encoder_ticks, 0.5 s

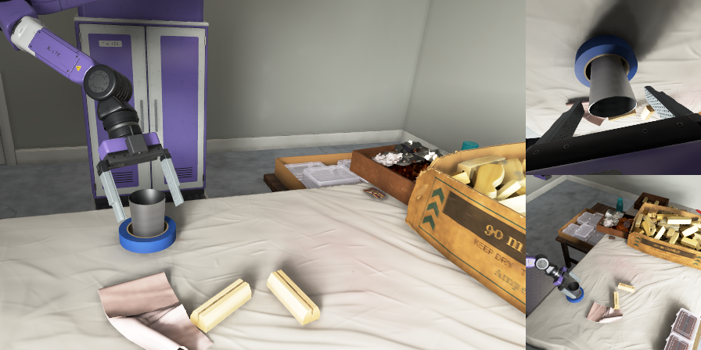R joints 80 79 -122 118 35 -35 45, 802 -103 79, 60 22 -77, -35 94 0, 110. Torso joints 313. Camera 1554 -174 487, -85 34 -41, 34 94 7
2959,2944,665,3390,2443,1646,2555,110,313

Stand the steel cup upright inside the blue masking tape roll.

3009,3073,713,3514,2527,1634,2578,110,312
